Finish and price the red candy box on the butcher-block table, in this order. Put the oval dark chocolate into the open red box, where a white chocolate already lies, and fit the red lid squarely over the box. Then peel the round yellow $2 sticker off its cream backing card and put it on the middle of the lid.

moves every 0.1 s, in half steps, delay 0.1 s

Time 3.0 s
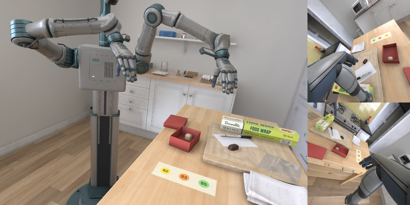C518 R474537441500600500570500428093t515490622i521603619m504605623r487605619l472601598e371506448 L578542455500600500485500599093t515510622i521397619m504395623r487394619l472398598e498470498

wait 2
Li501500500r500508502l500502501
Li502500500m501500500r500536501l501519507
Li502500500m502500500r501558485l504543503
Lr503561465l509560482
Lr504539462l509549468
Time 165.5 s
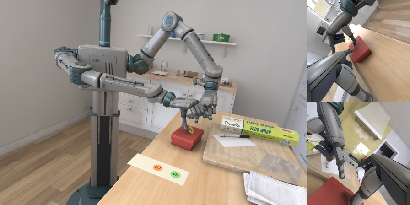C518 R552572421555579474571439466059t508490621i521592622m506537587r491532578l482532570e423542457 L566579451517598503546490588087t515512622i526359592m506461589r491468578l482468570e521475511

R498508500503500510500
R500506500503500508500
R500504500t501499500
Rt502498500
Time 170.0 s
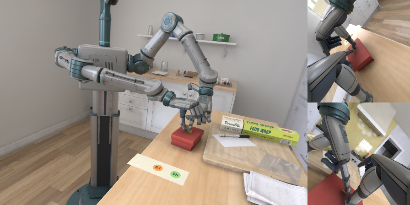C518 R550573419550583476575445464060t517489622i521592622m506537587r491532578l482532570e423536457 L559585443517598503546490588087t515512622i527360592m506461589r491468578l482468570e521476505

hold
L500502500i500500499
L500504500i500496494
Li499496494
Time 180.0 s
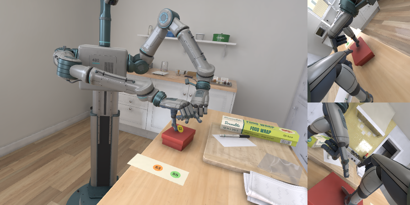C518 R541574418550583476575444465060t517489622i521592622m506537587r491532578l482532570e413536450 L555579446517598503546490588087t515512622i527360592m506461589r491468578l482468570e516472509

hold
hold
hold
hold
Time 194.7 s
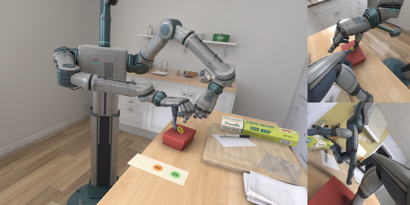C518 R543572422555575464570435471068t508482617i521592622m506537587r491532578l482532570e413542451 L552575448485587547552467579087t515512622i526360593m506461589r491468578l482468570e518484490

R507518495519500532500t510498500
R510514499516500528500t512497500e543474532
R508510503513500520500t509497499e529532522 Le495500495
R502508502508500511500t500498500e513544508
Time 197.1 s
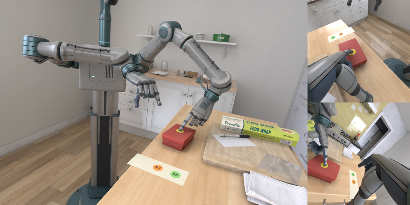C518 R501557417526593475567464435067t507482618i521592622m506537587r491532578l482532570e382518444 L548582445484587548552466579087t515512622i526360592m506461589r491468578l482468570e517488486

R394502493505518503500 L497502496i500500499
R396500493505518503500 L497502494i500499498
R396500491505516505500e418496522 L499500494i499499498
R396502491505516505500e419502526 L499500494
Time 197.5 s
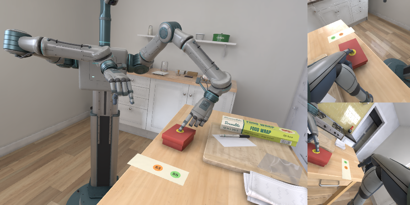C518 R475556415521594474556467424067t507482618i521592622m506537587r491532578l482532570e363515447 L548583444484587547552467579087t515512622i527360591m506461589r491468578l482468570e517488485

R394502491503518504500e418500534 Li499500501
R394500493503518504500e419502540 L500500498i500501502
R394500493505518503500e422508544 Li500502504
R394500491505518503500 Li500503504
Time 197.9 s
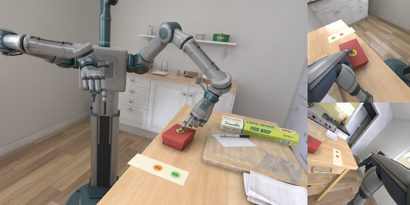C518 R455556414516595473548469418067t507482618i521592622m506537587r491532578l482532570e345515454 L548583443484587547552466579087t515512622i527359591m506461589r491468578l482468570e517488485

R396500493505516503500 Li500504504
R402500494505516503500 L500502500i500501501
R412500495505516503500 Li500498497
R428502494503512504500 Li499499498
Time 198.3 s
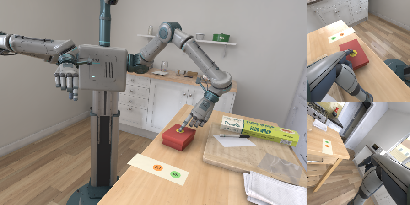C518 R429556413511596474536472411067t507482618i521592622m506537587r491532578l482532570e328518466 L548582443484587547552467579086t515512622i527361593m506461589r491468578l482468570e517488485

R453500495502508502500 L500502500i499499498
R479500497
Li498501501
Li499502503
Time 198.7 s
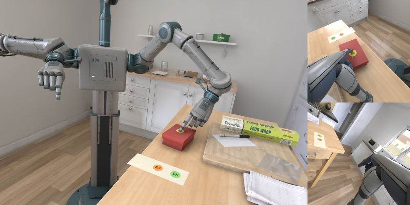C518 R418556412509597475531474409067t507482618i521592622m506537587r491532578l482532570e322520473 L548583443484587547552466579087t515512622i527359591m506461589r491468578l482468570e517488485

Li499504506
hold
Li500504506
L501502504
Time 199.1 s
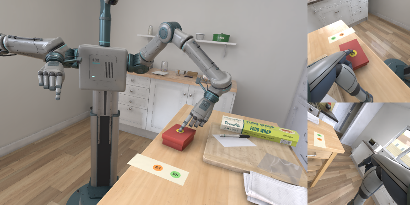C518 R418556412508597475531474408067t507482618i521592622m506537587r491532578l482532570e322520473 L548582443484587547552467579086t515512622i526360593m506461589r491468578l482468570e517488485

L503504510i501500500
L504506512i501496494
L504504512i500496494
Li499496494
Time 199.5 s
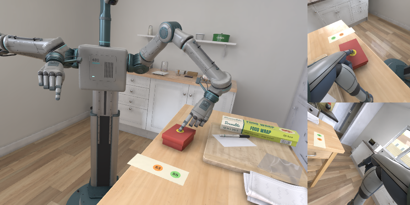C518 R418556412508597475531474408067t507482618i521592622m506537587r491532578l482532570e322520473 L548583444484587547552467579087t515512622i528359592m506461589r491468578l482468570e518488486

L500502502i498496494
Li498498496
L500504498i499502503
L500504498i500505507
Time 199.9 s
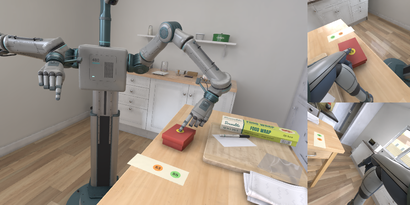C518 R418556412508597475531474408067t507482618i521592622m506537587r491532578l482532570e322520473 L549583445484587547552466579089t515512622i527355585m506461589r491468578l482468570e518488486

L500504500i501507510
Li501510513
Li500511513
Li499509510
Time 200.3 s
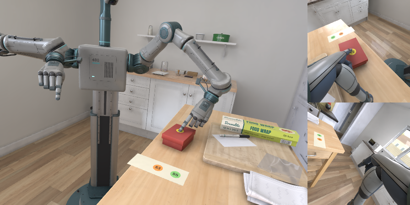C518 R418556412508597475531474409067t507482618i521592622m506537587r491532578l482532570e322520473 L549584444484587547551467579088t515512622i528357588m506461589r491468578l482468570e518488486

Li498505506
L500502500500500500500i496503503
L500502500504500499500i494502502e514498514
Li493499498e531498530
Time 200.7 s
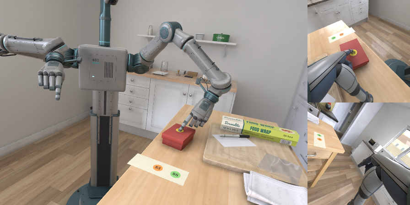C518 R418556412508597475531474408067t507482618i521592622m506537587r491532578l482532570e322520473 L548583444483587546551468580086t515512622i529360593m506461589r491468578l482468570e518488486

Li493499498e540500541
Li494499498e541502543
L502502500502500498500i496500500e543506542
Li498502503e540512541
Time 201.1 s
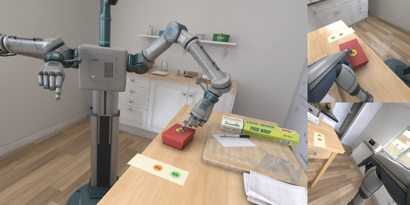C518 R418556412509597475531474409067t507482618i521592622m506537587r491532578l482532570e322520473 L548583444483587547552468579087t515512622i525359590m506461589r491468578l482468570e527488494

Li501503505e542518540
L500502498i503505507e540522539
Li505507508e540526537
Li505507507e538530537
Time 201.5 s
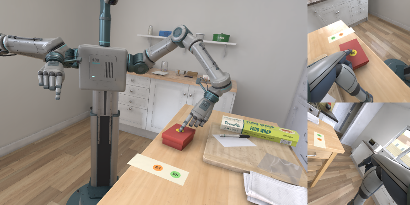C518 R418556412509597475531474409067t507482618i521592622m506537587r491532578l482532570e322520473 L548583444484587546552468579087t515512622i525359591m506461589r491468578l482468570e536491504

Li504502503e537534535
Li501500500e535538533
Li496498498e533542530
Li493495494e530546528
